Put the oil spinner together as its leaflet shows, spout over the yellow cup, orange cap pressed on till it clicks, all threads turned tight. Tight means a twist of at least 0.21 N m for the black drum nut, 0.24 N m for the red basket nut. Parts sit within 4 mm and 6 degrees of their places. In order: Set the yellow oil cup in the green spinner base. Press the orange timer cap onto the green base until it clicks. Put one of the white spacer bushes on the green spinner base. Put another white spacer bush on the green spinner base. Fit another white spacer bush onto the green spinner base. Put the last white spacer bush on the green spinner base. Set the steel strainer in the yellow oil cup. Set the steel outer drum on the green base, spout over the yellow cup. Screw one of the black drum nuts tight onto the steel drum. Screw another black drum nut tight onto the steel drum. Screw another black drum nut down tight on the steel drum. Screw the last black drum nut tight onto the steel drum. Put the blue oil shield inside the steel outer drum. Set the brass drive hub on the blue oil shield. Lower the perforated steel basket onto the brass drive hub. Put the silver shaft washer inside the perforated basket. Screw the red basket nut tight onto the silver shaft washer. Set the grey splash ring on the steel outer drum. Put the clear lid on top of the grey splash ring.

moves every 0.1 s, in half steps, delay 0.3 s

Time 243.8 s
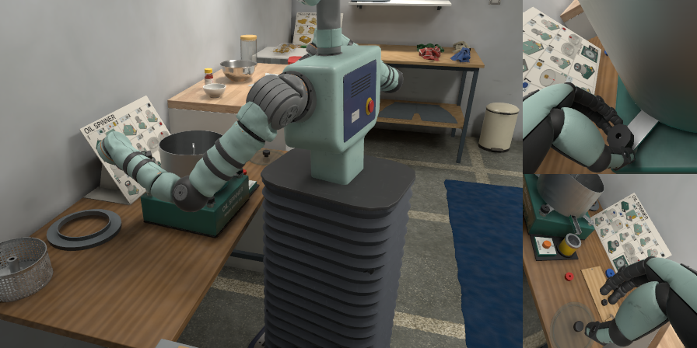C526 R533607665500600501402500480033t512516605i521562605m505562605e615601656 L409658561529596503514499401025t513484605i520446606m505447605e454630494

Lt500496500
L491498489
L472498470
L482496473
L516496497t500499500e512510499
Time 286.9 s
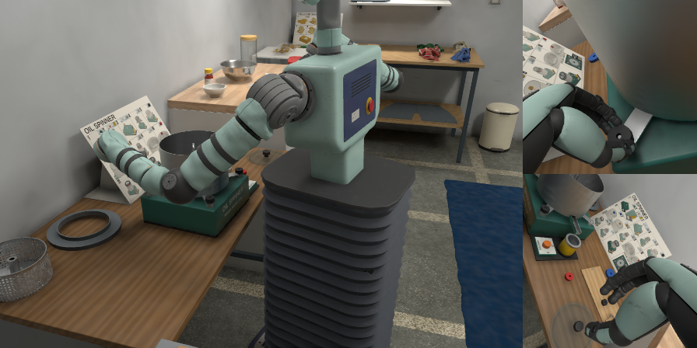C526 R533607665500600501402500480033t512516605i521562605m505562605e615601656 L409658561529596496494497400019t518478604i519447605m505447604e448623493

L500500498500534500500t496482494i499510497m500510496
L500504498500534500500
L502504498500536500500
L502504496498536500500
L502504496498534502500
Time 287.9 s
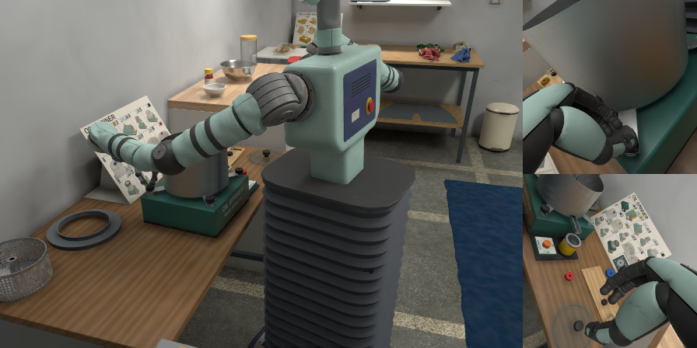C526 R533607665500600500402500480033t512516605i521562605m505562605e615601656 L409657562521596480435498424012t522474604i519450604m504450604e440612511

hold
L500498496500500500500
hold
hold
hold
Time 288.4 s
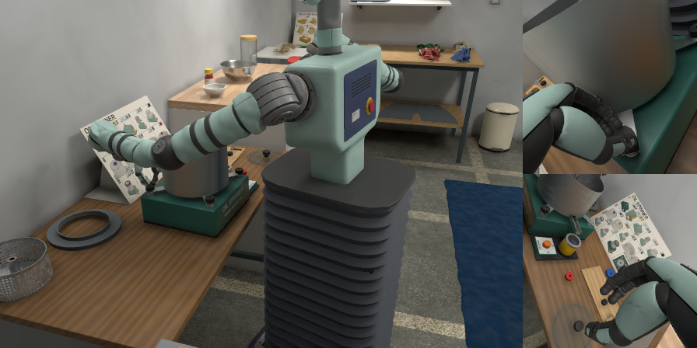C526 R533607665500600500402500480033t512516605i521562605m505562605e615601656 L409657562519596478429498430012t522474604i519450604m504450604e439611513

L502498498500500500500
hold
hold
hold
Lt496485494i500505498m500507497
Lt495491497i500501500m501502499
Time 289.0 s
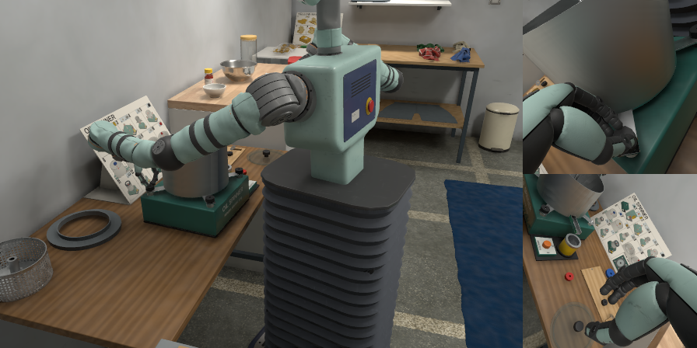C526 R533607665500600501402500480033t512516605i521562605m505562605e615601656 L409657562520596479429499430012t521474604i519451604m504450604e439611513

Lt493502500i501493502m501494501
Lt492509501i501488502m501489501
Lt491510501i501486502m500488501
L500498498t492510500i500492500m500493500
Lt493509500i500497500
Lt496504500
Lt501500500
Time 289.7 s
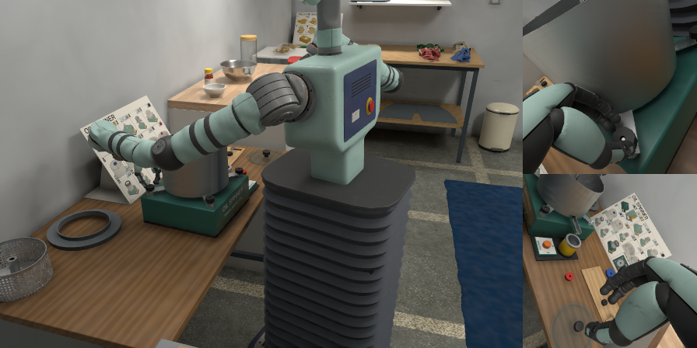C526 R533607665500600501402500480033t512516605i521562605m505562605e615601656 L409657562520596478429499430030t515481604i520439606m505439605e439611513

Lt502497501
Lt502497500
hold
hold
L500502496498492502500
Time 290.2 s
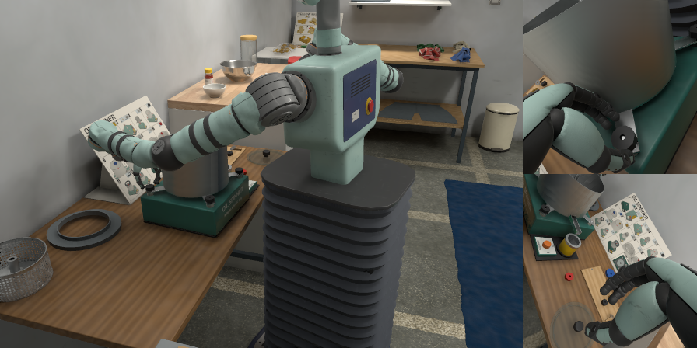C526 R533607665500600501402500480033t512516605i521562605m505562605e615601656 L409657562520596478429499430035t511485604i520437606m505438605e439611513

L500504492498482502500
L500502492500474500500
L500498494500468500500
L500498496500466500500
L500498496502466500500
L500498496502466500500
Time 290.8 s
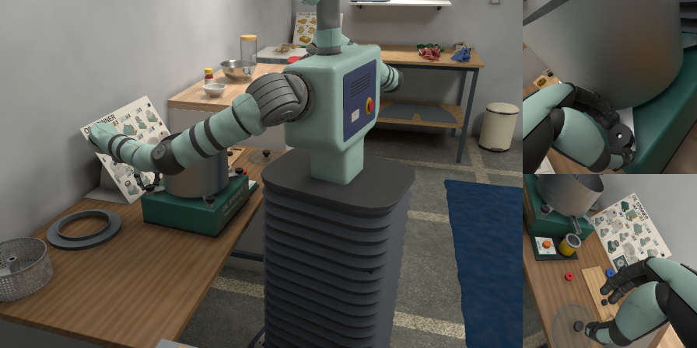C526 R533607665500600500402500480033t512516605i521562605m505562605e615601656 L409658561522596480438497422033t512483604i520437606m505438605e440613509

L500498496500466500500
L500496498500466500500
L500498496500468500500
L500498496502466500500
L500498496502466500500
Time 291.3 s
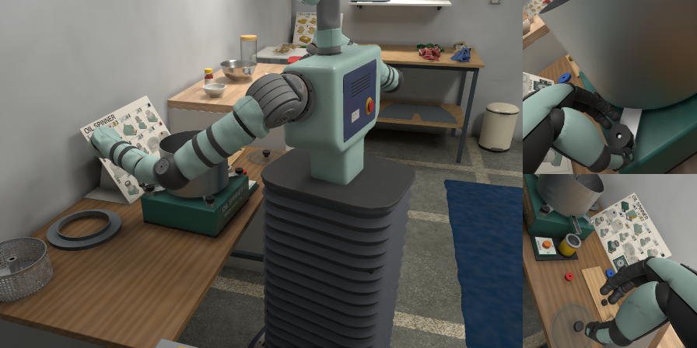C526 R533607665500600500402500480033t512516605i521562605m505562605e615601656 L409658561527596488467497406033t512483604i520437606m505438605e443619500

L502498496500466500500
L502498496500466500500e521522479
L500498498502466500500
L500498498502466500500
L502498496500468500500
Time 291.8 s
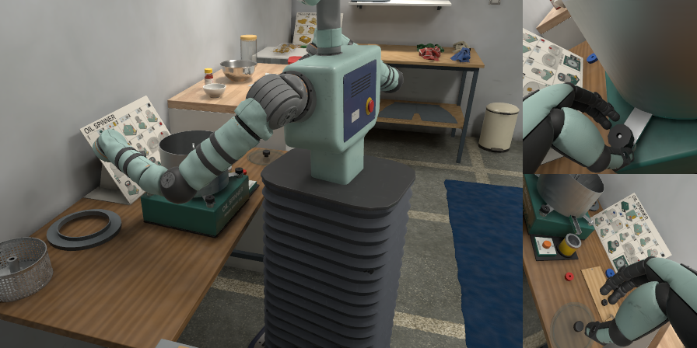C526 R533607665500600500402500480033t512516605i521562605m505562605e615601656 L409658561529596497499497400033t512483604i520437606m505438605e448624492

L502498496500470500500
L502496496500476500500
L500496498500482500500
L500498498
L502498498502498500500
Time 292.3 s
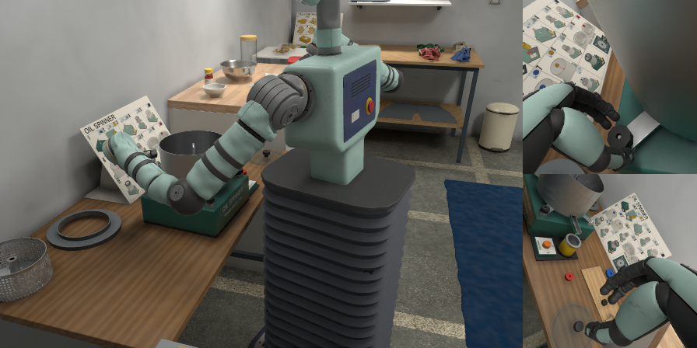C526 R533607665500600501402500480033t512516605i521562605m505562605e615601656 L409658561529596505528497404033t512483604i520437606m505438605e453628486

hold
hold
Lt501498500i500504499m500502500
Lt501496500i500506499m500504500
Li500505500
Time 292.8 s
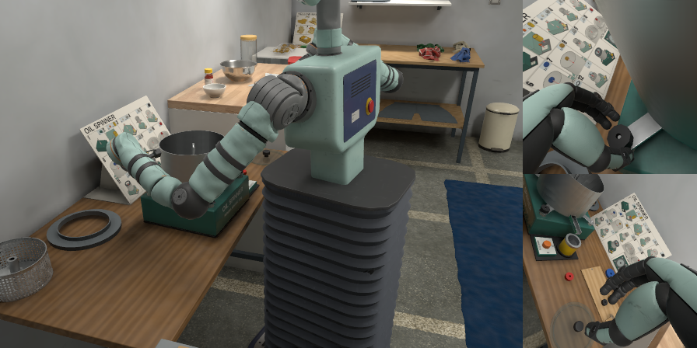C526 R533607665500600501402500480033t512516605i521562605m505562605e615601656 L409658560528596509538498408033t512483604i520437606m505438605e455629485

L500498500t500496500i500504500m500504500
Lt500501500i500504500m500504500
Li500504500m500504500
Li500502500m500504500
Li500499500m500504500
Lt500498500i500501500m500499500
Lt501490498i499504499m500502499
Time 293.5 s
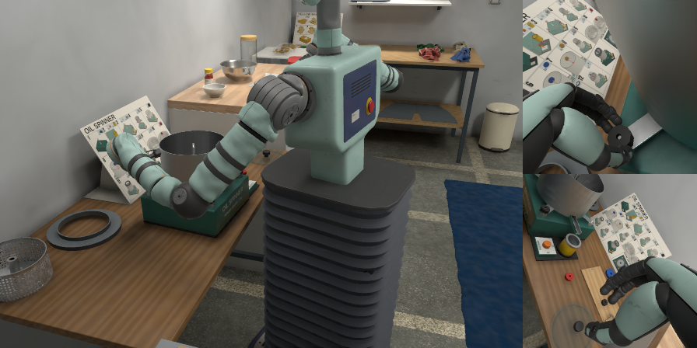C526 R533607665500600501402500480033t512516605i521562605m505562605e615601656 L409658561528596509538498408024t513482604i520445605m505445605e455629485

Lt501483496i499508498m500506497
Lt501482495i499509497m500508497
Li498510497m499509497
Lt501483495
Lt501482495
Lm500508497
Lt502481495
hold
L500498498500502500500t502480494i499510497
L500498498500508500500
L500498498500518500500
L500498500500526500500
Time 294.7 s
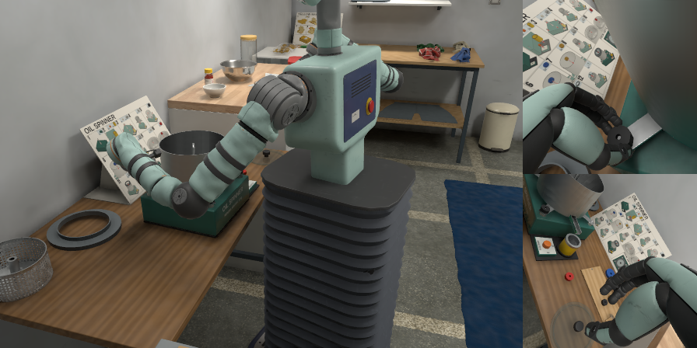C526 R533607665500600501402500480033t512516605i521562605m505562605e615601656 L409658561528596509538498407020t513479604i520447605m505446605e455629485

L500496500500530500500
L500496500500534500500
L502496500500534500500t498481494m500508497
L502496500500534500500
L502496500500536500500
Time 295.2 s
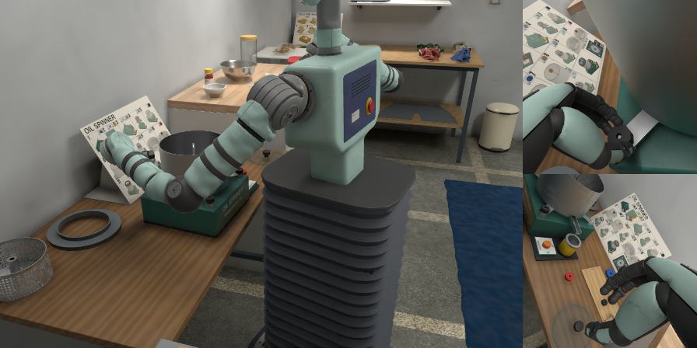C526 R533607665500600501402500480033t512516605i521562605m505562605e615601656 L409658561529596503517498401019t516479604i520447605m505447604e451627488

L502496500500536500500t494481494
L500498498500534500500
L500498498498534500500t491481494
L502498498498536500500
L502500498500536500500t495482494i498511496m500509496
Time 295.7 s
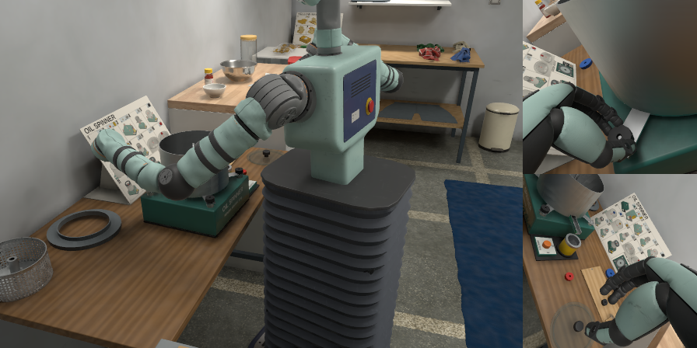C526 R533607665500600501402500480033t512516605i521562605m505562605e615601656 L409658561528596493484498401019t519478604i520447605m504447604e446622494

L500504498500534500500
L502504498500534500500
L502504496500536500500
L502504496500534502500
L502504494500532502500
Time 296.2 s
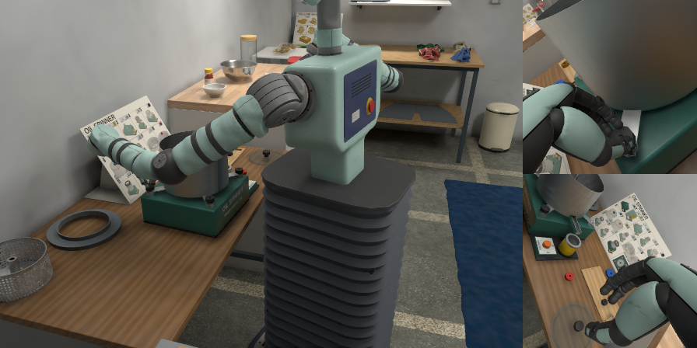C526 R533607665500600500402500480033t512516605i521562605m505562605e615601656 L409657561525596484453498412013t519475604i519450604m504449604e441616503

L502504494498526500500
L500504494498518500500
L500504494500510502500
hold
hold
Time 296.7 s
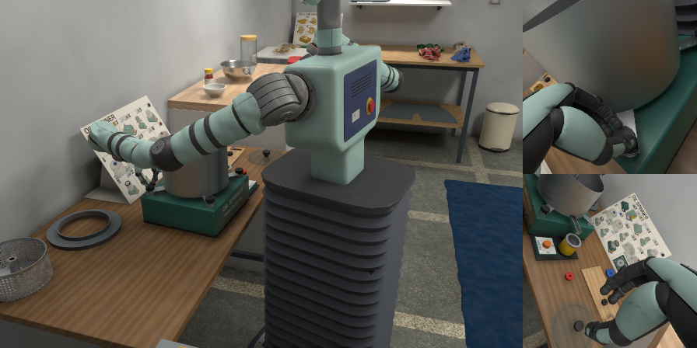C526 R533607665500600500402500480033t512516605i521562605m505562605e615601656 L409657562520596478431498428012t521474604i519451604m504450604e439611511

L500498496500500500500
hold
hold
hold
L502498498500500500500
hold
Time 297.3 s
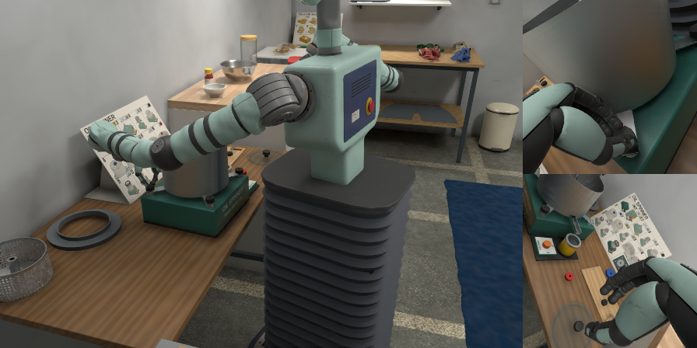C526 R533607665500600500402500480033t512516605i521562605m505562605e615601656 L409657562519596479429499430012t521474604i519451604m504450604e439611512

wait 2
Lt496484494i499507498
Lt496486495i500505499m500505498
Lt494496499i500497501m501497501
Lt493506500i501489501m501490501
L500498498t492509501i501487502m501488502
Lt492510501i501487501m501491501
Lt493510500i500495500
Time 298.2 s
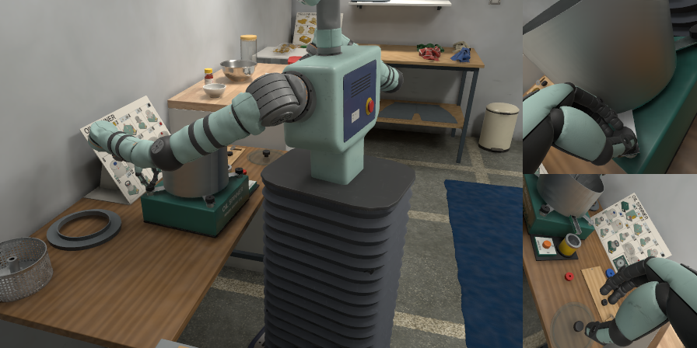C526 R533607665500600500402500480033t512516605i521562605m505562605e615601656 L409657562520596479429499429012t521475604i519451604m504450604e439611512

Lt494507500
Lt499502500
L502496496t501498500
Lt502497500
hold
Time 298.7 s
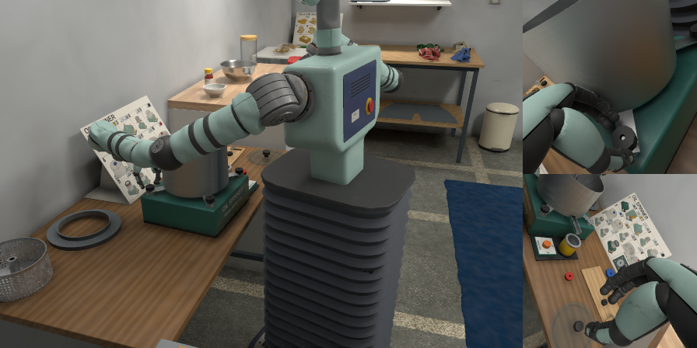C526 R533607665500600500402500480033t512516605i521562605m505562605e615601656 L409657562519596478429499430035t512485604i520438605m506438605e439611512

Lt501499500
hold
L500500496498496502500
L500502494498488502500
L498502494500478500500
L498500494500470500500
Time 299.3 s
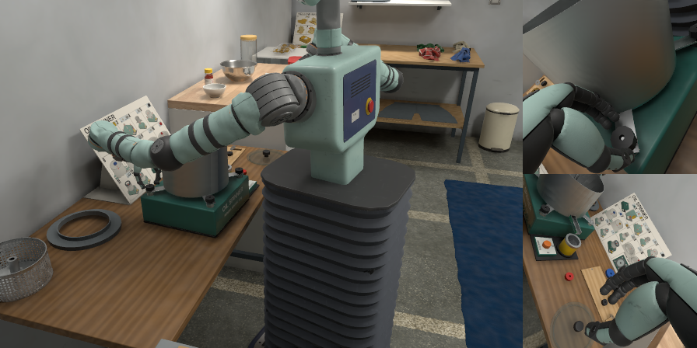C526 R533607665500600500402500480033t512516605i521562605m505562605e615601656 L409657562519596478429499430034t512484604i520438605m506437605e439611512

L500498494500466500500
L500498496500466500500
L500498496500466500500
L500498496502466500500
L500498496502466500500
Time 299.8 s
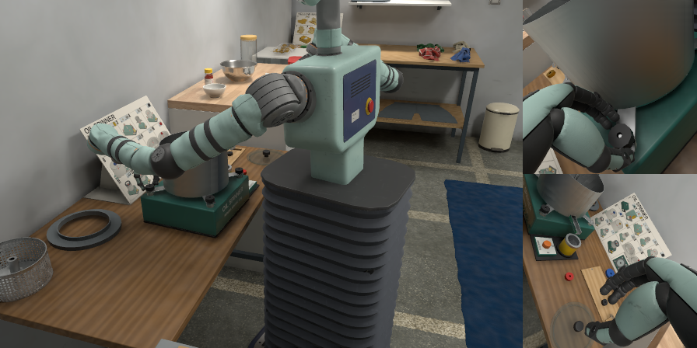C526 R533607665500600500402500480033t512516605i521562605m505562605e615601656 L409658561523596482446497416034t512484604i520438605m506437605e440614505

L500498496500466500500
L500498496500466500500
L502498498502466500500
L502498498502466500500
L500498496500466500500
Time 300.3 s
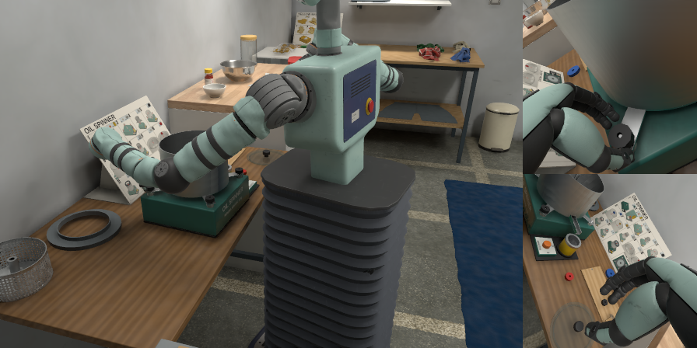C526 R533607665500600500402500480033t512516605i521562605m505562605e615601656 L409658561527596490473497404034t512484604i520438605m506437605e444619496

L500498496500466500500
L502498496502466500500e521520481
L502498496502468500500
L502498496500468500500
L500498498500472500500
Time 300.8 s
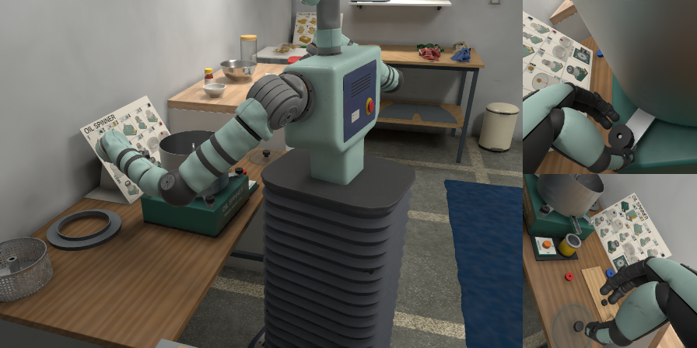C526 R533607665500600500402500480033t512516605i521562605m505562605e615601656 L409658561529596499506497400034t512484604i520438605m506437605e448624488

L502498498500480500500
L502496498500488500500
hold
L500498498
hold
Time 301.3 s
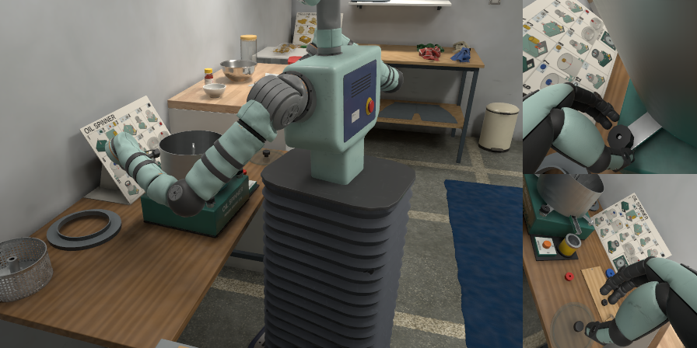C526 R533607665500600501402500480033t512516605i521562605m505562605e615601656 L409658561528596508536497407034t512484604i520438605m506437605e453627483

Lm500501500
Lt500495500i500504500m500505500
L502498498
Li500504500m500505500
Lt500499500i500504500m500505500
Lt500501500i500504500m500505500
Li500504500m500501500
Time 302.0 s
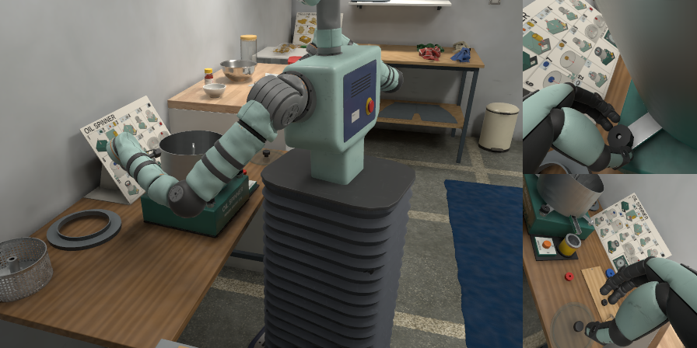C526 R533607665500600501402500480033t512516605i521562605m505562605e615601656 L409658561528596509538497408028t512481604i520441605m506441605e453627483

Li500505500
Lt501494499i500502499m500504498
Lt502486497i499505498m499508497
Lt502485497i499506498m499508497
hold
Lm500508497
Li499507498
Lt501486496
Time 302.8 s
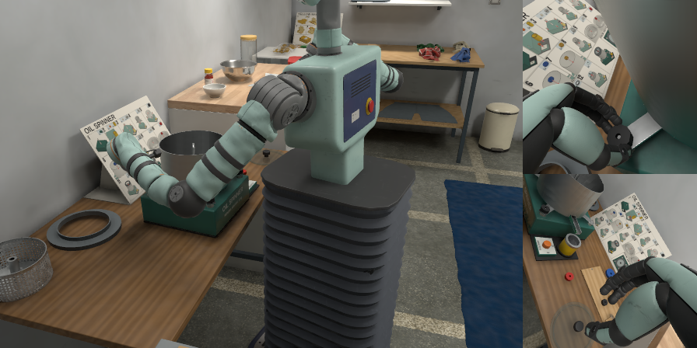C526 R533607665500600501402500480033t512516605i521562605m505562605e615601656 L409658561528596509538497408021t513479604i520446605m505445605e453628483

hold
Lt501485496m500509497
L500496498500506500500
L500496500500514500500t501484496i498508498
L500498500500522500500
L500496500500530500500
L502496500500534500500t499487496i499506498m499507497
L502496500500534500500
L502496500500534500500t497485496
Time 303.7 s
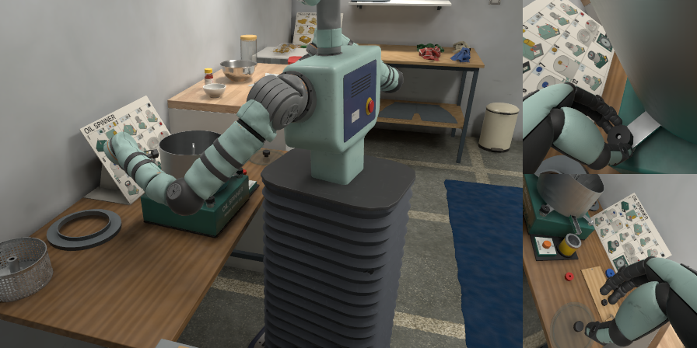C526 R533607665500600501402500480033t512516605i521562605m505562605e615601656 L409658561529596506529497404021t513479604i520446605m506446605e452626485

L502496498500534500500t496483495i500507498m500507498
L500496498500534500500t495481494m500508497
L500496500500536500500t494481494i499508498
L500496500500536500500
L502496498500534500500t491481494
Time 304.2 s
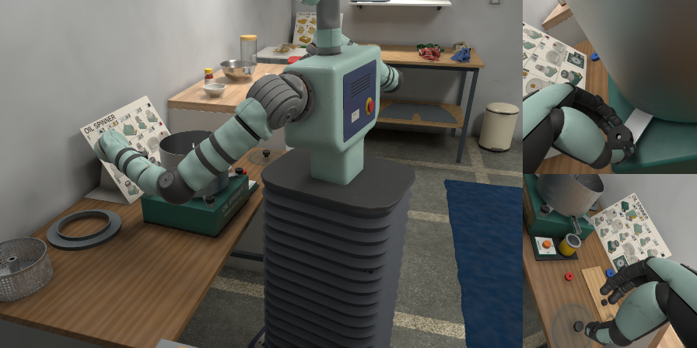C526 R533607665500600501402500480033t512516605i521562605m505562605e615601656 L409658561529596497497497400020t517479604i520447605m505447605e446622490

L502496498500536500500t489481493i499508497
L502498498498536500500t487482493m501509496
L500498500498536500500
L500502498500536500500t497486495m500509496
L500502498500534500500
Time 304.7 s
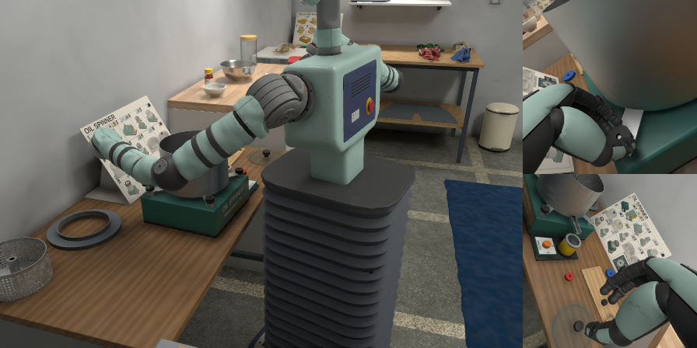C526 R533607665500600501402500480033t512516605i521562605m505562605e615601656 L409658561526596488464498407018t520477604i520446605m504447605e442617499

L500502498500534500500
L498502498500528500500
L500502496500522502500
L500502496500514502500
hold
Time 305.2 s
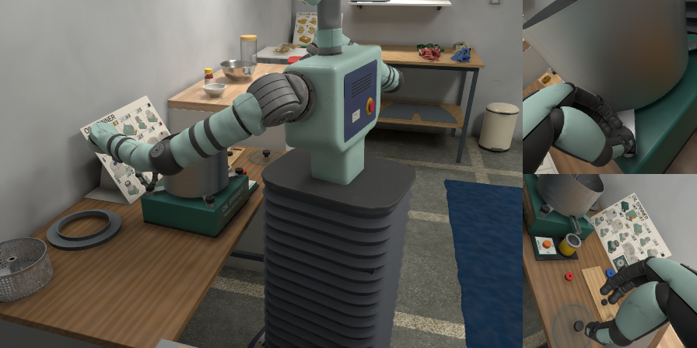C526 R533607665500600501402500480033t512516605i521562605m505562605e615601656 L409657561521596480436498423012t520474603i519450603m504448604e439611509

hold
L500498498500500500500
hold
hold
hold
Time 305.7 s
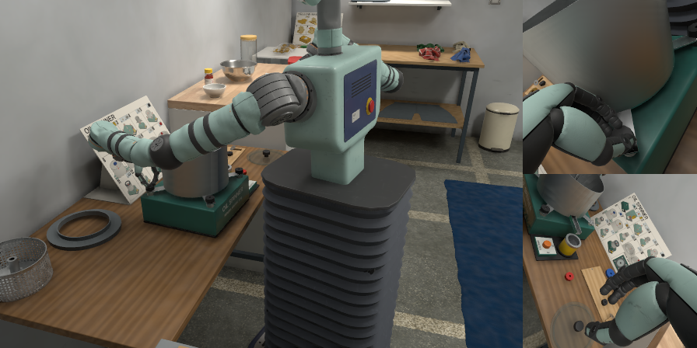C526 R533607665500600501402500480033t512516605i521562605m505562605e615601656 L409657561519596478428498430012t521474603i519450603m504448604e438610512

hold
L500498498500500500500
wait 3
Lt496487496i499503499m500507497
Lt495494499i500499501m501502499
Lt493504501i501492502m501494501
Lt492510501i501488502m501490501
Lt492511501i501487502m501490501
L502500498t491511501i500493500
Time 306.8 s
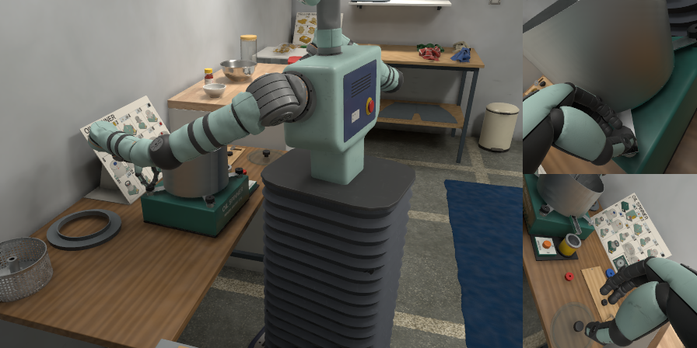C526 R533607665500600501402500480033t512516605i521562605m505562605e615601656 L409657561519596478428498430012t521474603i519450604m505448604e438610512

Lt493509500i500498500m500498500
Lt497504500
Lt501499500
Lt502497500
Lt502497500
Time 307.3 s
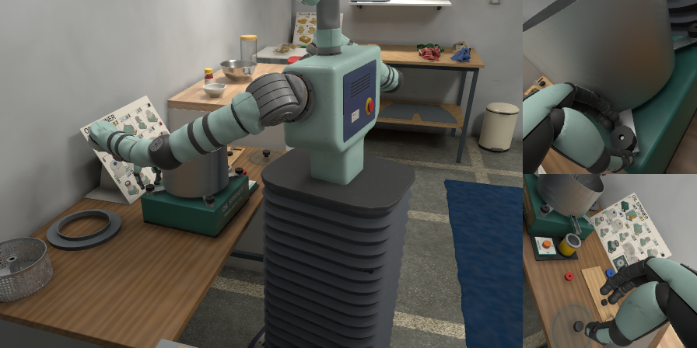C526 R533607665500600500402500480033t512516605i521562605m505562605e615601656 L409657562519596478428498430036t510486604i520437605m506438606e438610512

hold
Lt501499500
L500498498500498500500
L500500496500490502500
L498502494500480502500
L498500494500472500500
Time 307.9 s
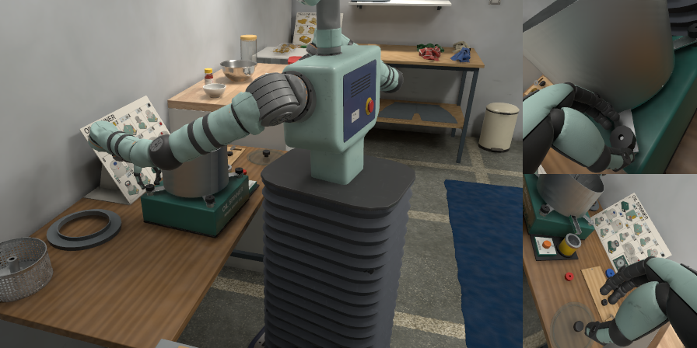C526 R533607665500600500402500480033t512516605i521562605m505562605e615601656 L409657561519596478429498430034t512484604i520437605m505438605e438610512

L500498496500468500500
L500498496500466500500
L500498496502466500500
L500498496502466500500
L500496496500466500500
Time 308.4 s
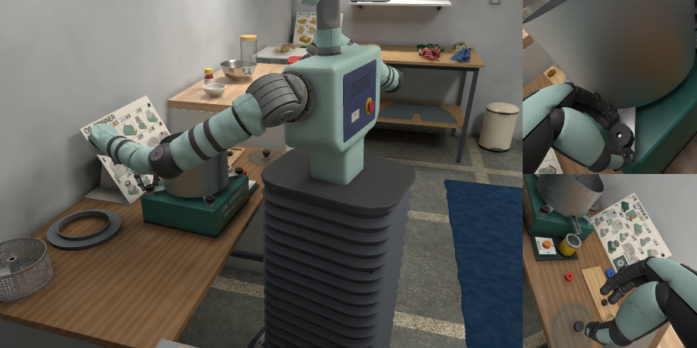C526 R533607665500600500402500480033t512516605i521562605m505562605e615601656 L409658561523596482447497415034t512484604i520437605m505438605e439613505

L502498496500466498500
L502498496500466500500
L500498496502466500500
L500498496502466500500
L500498498500466500500
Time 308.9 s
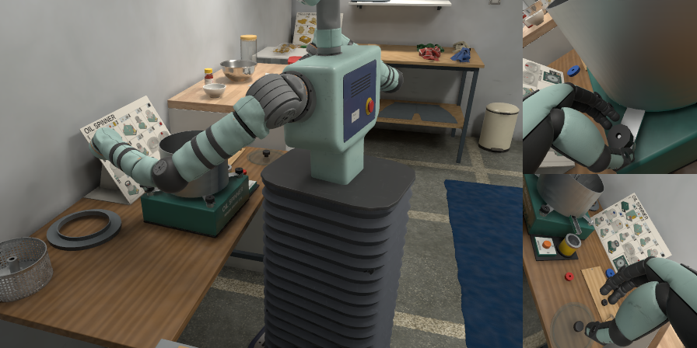C526 R533607665500600500402500480033t512516605i521562605m505562605e615601656 L409658561528596490477497403034t512484604i520437605m505438605e442618496

L500496498500466500500
L502498496500466500500
L502498496502468500500
L502498496502468500500e521518483
L502498496500470500500
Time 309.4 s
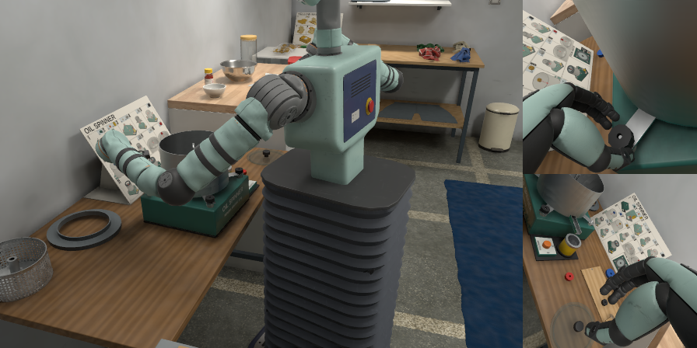C526 R533607665500600500402500480033t512516605i521562605m505562605e615601656 L409658561529596499507497400034t512484604i520437605m505438605e447622487

L502498498500478500500
L500498498500486500500
L500496498500492500500
hold
hold
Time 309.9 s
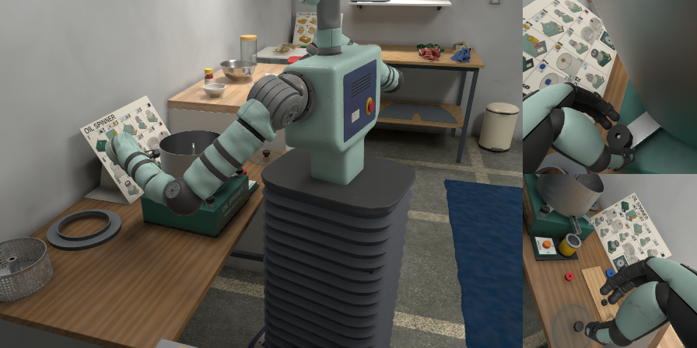C526 R533607665500600501402500480033t512516605i521562605m505562605e615601656 L409658561528596508536497407034t512484604i520437605m505438605e452625482

Lt500499500i500501500m500502500
Lt500495500i500505500m500505500
L502500500i500505500m500505500
Lt500496500i500505500m500505500
Lt500501500i500506500m500506500
Li500506500m500506500
Li500506500m500501500
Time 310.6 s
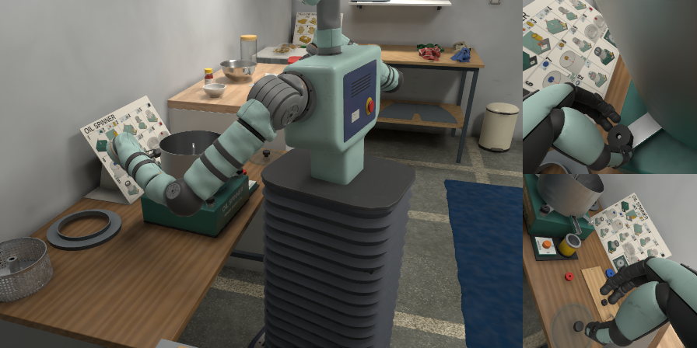C526 R533607665500600501402500480033t512516605i521562605m505562605e615601656 L409658561528596508538497408027t513481604i520441605m505442605e452626481

Lt501493499i499502499m500503498
Lt501485497i499504498m500506497
Lt502481495i499506497m500508496
Lt501485496i499506498m499507497
Li499507498m499508497
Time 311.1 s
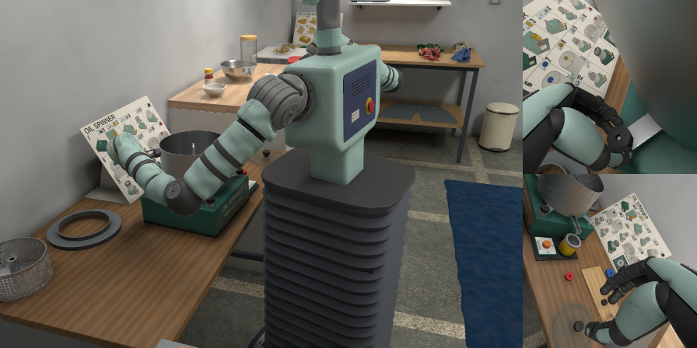C526 R533607665500600500402500480033t512516605i521562605m505562605e615601656 L409658561528596508538497408022t512481604i520447606m505446605e452626482

L500496498
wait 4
L500496498500506500500
L500496498500516500500
L500496500502524500500t501485496
L500496500502530500500t501484496i498508498m500509497
